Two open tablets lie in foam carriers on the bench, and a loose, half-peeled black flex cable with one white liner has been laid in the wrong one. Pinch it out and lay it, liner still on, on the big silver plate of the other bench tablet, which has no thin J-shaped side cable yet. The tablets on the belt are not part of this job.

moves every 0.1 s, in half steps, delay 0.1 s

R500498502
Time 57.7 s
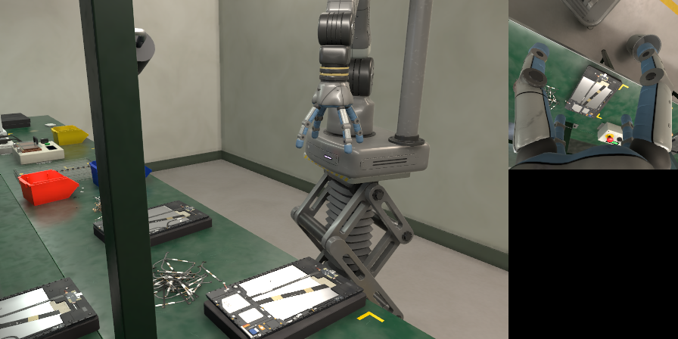C517 R538550477500600499533499405126t500427623i572500623m500572623r428500623e558456532

R500504502
R500518502e500518500
R500534504e500536502
R500544504e500546502
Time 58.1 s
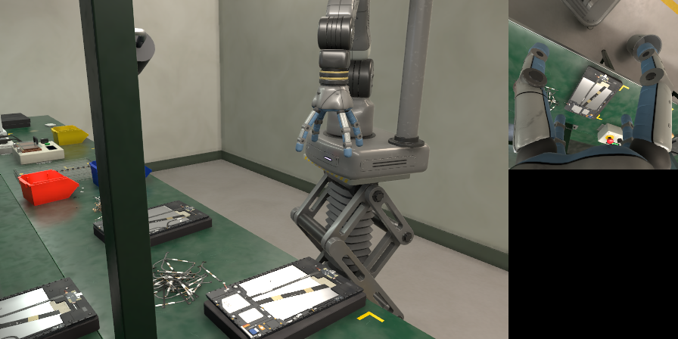C517 R538555477500600499533499405126t500427623i572500623m500572623r428500623e557460531

R500540502e500544500
R500534502e500540502
R500520502e502530504
hold
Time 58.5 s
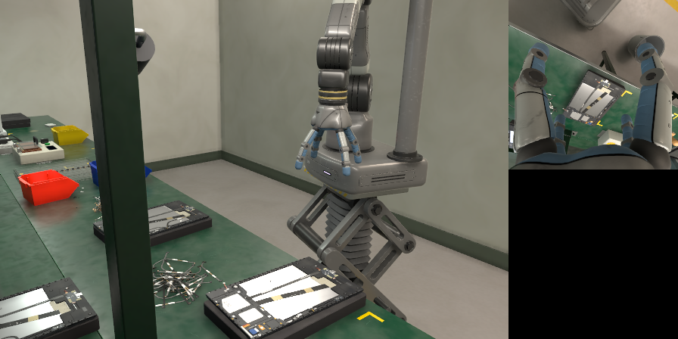C517 R538563477500600499533499405126t500427623i572500623m500572623r428500623e558469532

hold
hold
hold
hold
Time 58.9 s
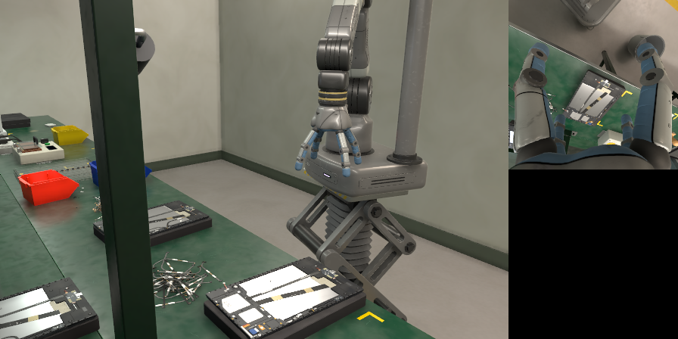C517 R538562477500600499533499405126t500427623i572500623m500572623r428500623e558469532

Ri501500499r499500499
Ri507500497r493500497
Ri512500494r488500494
Ri519500489r481500489
hold
Ri511500492r489500492
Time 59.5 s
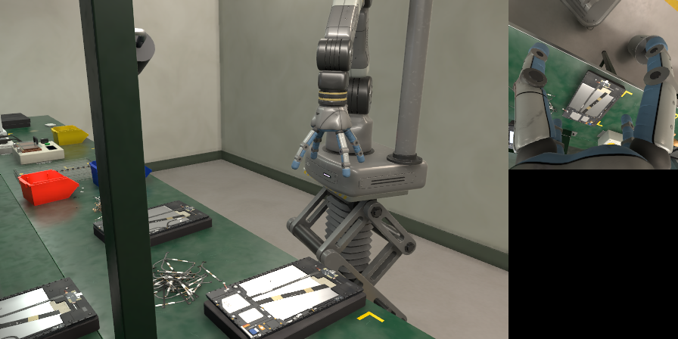C517 R538562477500600499533499405126t500427623i584500618m500572623r416500618e558468532

Ri507500494r493500494
hold
hold
R491502507t500509500m500490500
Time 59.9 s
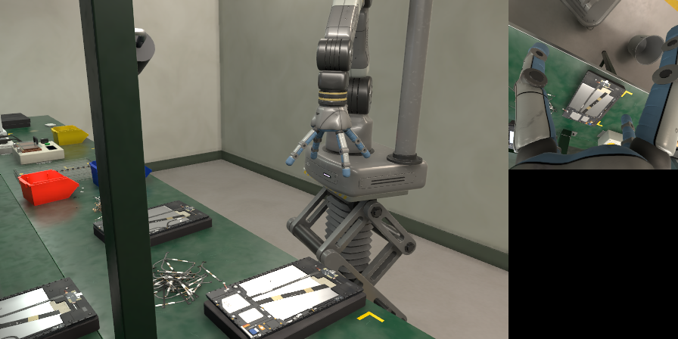C517 R538562477500600499533499405126t500427623i595500609m500572623r405500609e558468532

R479506514498498502500t500512500m500488500
R468510521498496504500t500511500m500489500
R458514528498496504500t500508499m500490499
R445520535497496506500t500506500m500490500
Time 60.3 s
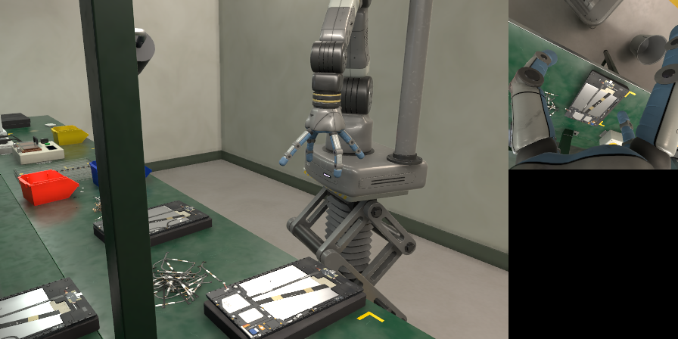C517 R534564479499600499534499406109t500438624i596500608m500561624r404500608e557468532

R433526540497494508500t500506500m500489500
R426530545497494508500t500506500m500488500
R420532549495494510500t500507500m500489498
R416532550495492512500t500507500m500489495
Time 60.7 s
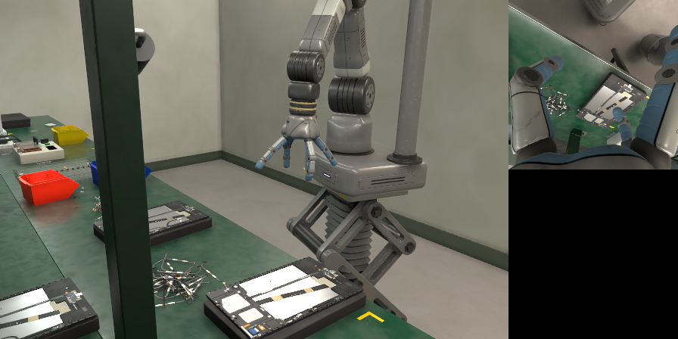C517 R520570487494600496538499407089t500446623i596500608m500549623r404500608e552469533

R418534549495492512500t500508500m500488491
R418536549495492510500t500508499m500487490
R418536549497492510500t500507497m500489493
R418538549497494512500t500509494m500490496
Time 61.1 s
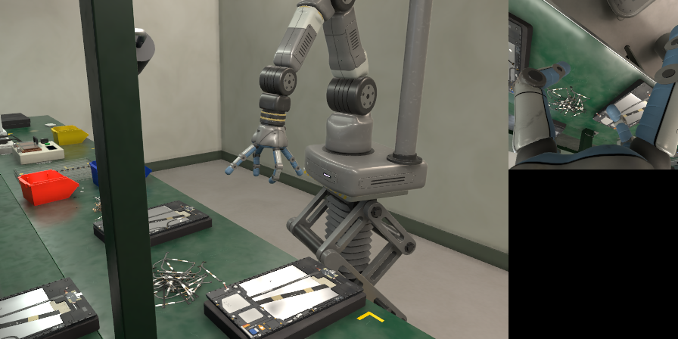C517 R501578497486599491543498410064t500456623i596500608m500533615r404500608e544471533

R418538549495494512500t500511490m500490498
R418540547495492510500t500512491m500487499
R418542547497494508500t500509494m500487500
R420546547497496508500t500507498m500492500
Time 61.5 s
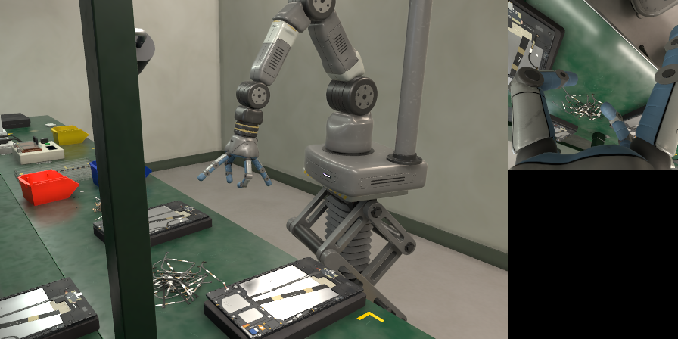C517 R483587508480597487548499412039t500469614i596500608m500521611r404500608e531477534

R424546545497496508500t500505499m500494499
R429546542t500505499
R437546538500498504500t500507500m500498500
R451542531t500507500m500499500
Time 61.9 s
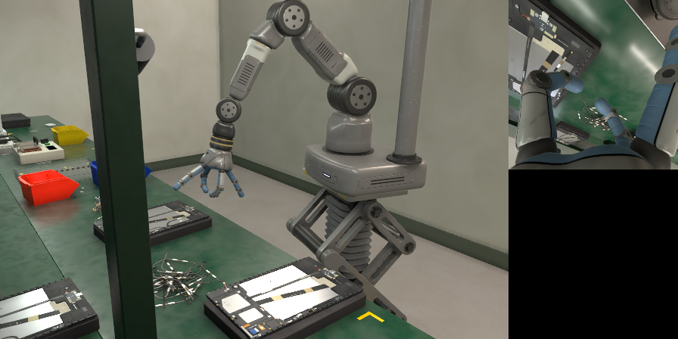C517 R465597517476596485551499414022t500476611i596500608m500512611r404500608e517487537

R462534523t500505497i498500502m500492495r502500502
R473526516t500504500i500500501m500499500r500500501
R483520512t500504501m500501501
R493510507
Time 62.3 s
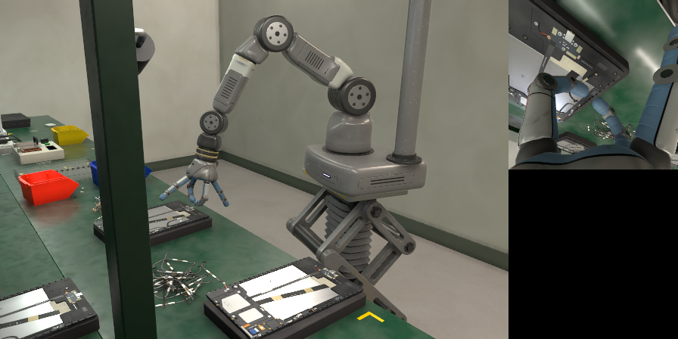C517 R456606522475596485551500414011t500484610i596500609m500508609r404500609e509495540

R500500502498500500500t500503500m500501500
Rt500506495i499500500m500490493r501500500
Rt500501500i502500498m500499500r498500498
R500500502t500501501i503500497m500502502r497500497
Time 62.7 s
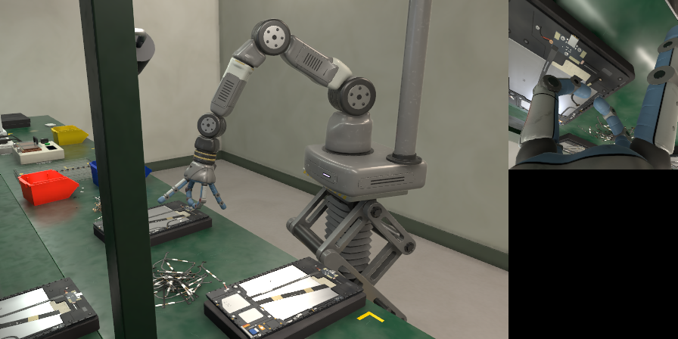C517 R455607523475596485551500414004t500489609i593500611m500506608r407500611e508497540

R500502502i502500498r498500498
R500506502i502500498r498500498
R500510502
R500512502502498500500i502500498m500501500r498500498
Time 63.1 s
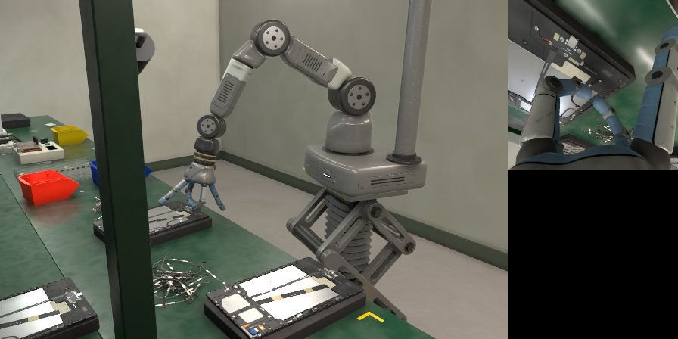C517 R455608523475596485551500414008t500489611i593500612m500510611r407500612e507497540

R500512500
R500514500i502500498r498500498
R500512502i505500496r495500496
R502508502
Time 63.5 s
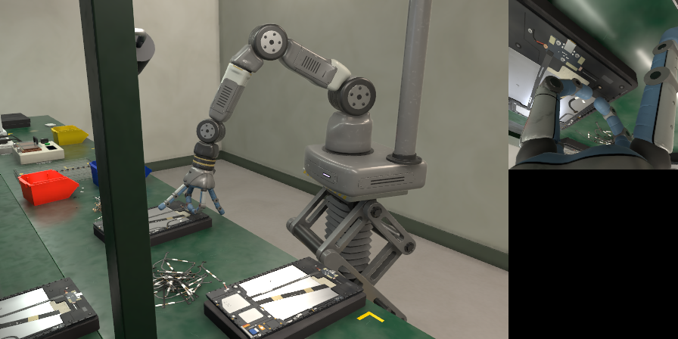C517 R454611523475596485552500415008t500489611i591500613m500511611r409500613e506500539

R502506502
R500504502
R500500502
hold
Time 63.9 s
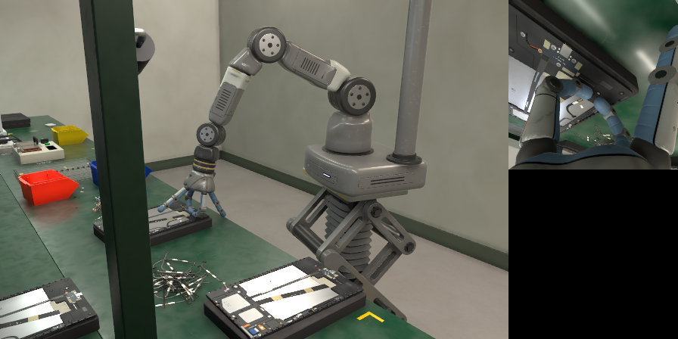C517 R454613523475596485552500415008t500489611i595500609m500511611r405500609e505501539

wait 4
R502496502
hold
hold
hold
R502500502
R502502502498500500500
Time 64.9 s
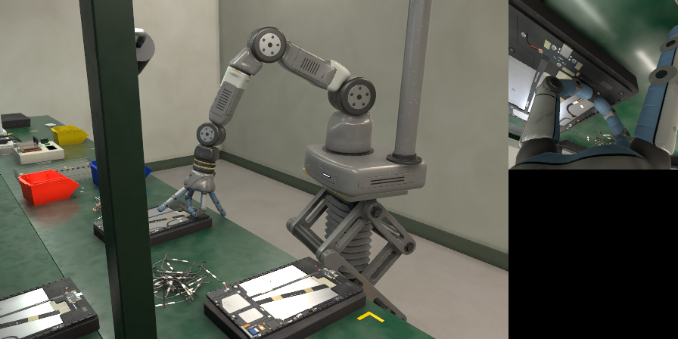C517 R454613523475596485552500415008t500489611i596500609m500511611r404500609e505501539

hold
hold
hold
Rt500504500m500495500
hold
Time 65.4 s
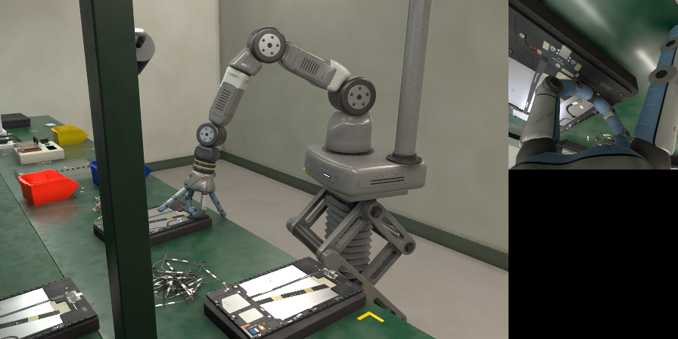C517 R454614523475596485552500415008t500490611i596500609m500511611r404500609e505501540

Rt500504500
Rt500504501m500496501
Rt500500501m500499500
R500500500t500500499i499500500m500499499r501500500
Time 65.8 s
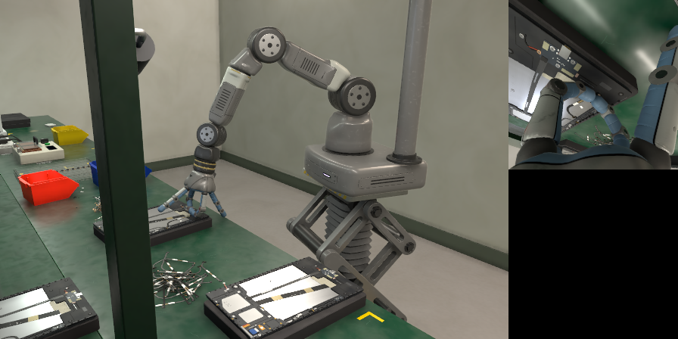C517 R455613523475596485552500415000t500494611i596500609m500506611r404500609e505501540

Ri499500501r501500501
R500496500i499500501r501500501
R500490502
R502484502
